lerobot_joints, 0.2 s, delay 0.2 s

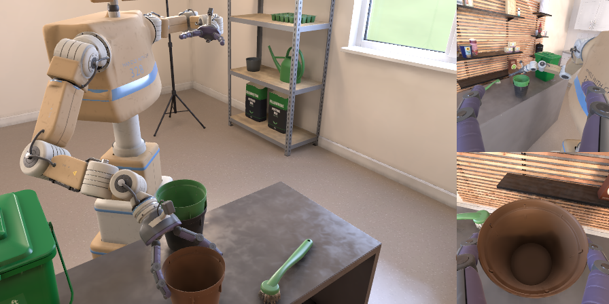R joints -10 40 25 93 -19 -40 141, 431 -661 105, 71 -45 -54, -54 -84 0, 126, tips 0 -74 146, 0 71 147. L joints 84 77 -79 134 -8 33 -173, 286 112 439, 0 -100 -7, -99 -1 13, 126, tips 0 75 146, 0 -74 147. Torso joints 562. Camera 603 -1204 667, -15 88 -45, 99 17 -1
{"right_j1.pos": -10.4, "right_j2.pos": 39.8, "right_j3.pos": 24.9, "right_j4.pos": 93.4, "right_j5.pos": -18.9, "right_j6.pos": -39.5, "right_j7.pos": 141.4, "right_grip.pos": 100, "right_thumb_x.pos": 0.0, "right_thumb_y.pos": -74.1, "right_thumb_z.pos": 145.9, "right_index_x.pos": 0.0, "right_index_y.pos": 70.8, "right_index_z.pos": 146.6, "left_j1.pos": 83.7, "left_j2.pos": 76.9, "left_j3.pos": -78.5, "left_j4.pos": 134.3, "left_j5.pos": -7.9, "left_j6.pos": 33.0, "left_j7.pos": -172.5, "left_grip.pos": 100, "left_thumb_x.pos": 0.0, "left_thumb_y.pos": 74.6, "left_thumb_z.pos": 146.0, "left_index_x.pos": 0.0, "left_index_y.pos": -74.1, "left_index_z.pos": 146.5, "t1.pos": 561.6}

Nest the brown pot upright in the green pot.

{"right_j1.pos": -10.5, "right_j2.pos": 40.1, "right_j3.pos": 26.0, "right_j4.pos": 94.6, "right_j5.pos": -20.5, "right_j6.pos": -40.5, "right_j7.pos": 142.4, "right_grip.pos": 85, "right_thumb_x.pos": 0.0, "right_thumb_y.pos": -63.3, "right_thumb_z.pos": 149.2, "right_index_x.pos": 0.0, "right_index_y.pos": 53.5, "right_index_z.pos": 150.3, "left_j1.pos": 83.7, "left_j2.pos": 76.9, "left_j3.pos": -78.5, "left_j4.pos": 134.3, "left_j5.pos": -7.9, "left_j6.pos": 33.0, "left_j7.pos": -172.5, "left_grip.pos": 100, "left_thumb_x.pos": 0.0, "left_thumb_y.pos": 74.6, "left_thumb_z.pos": 146.0, "left_index_x.pos": 0.0, "left_index_y.pos": -74.1, "left_index_z.pos": 146.5, "t1.pos": 561.6}
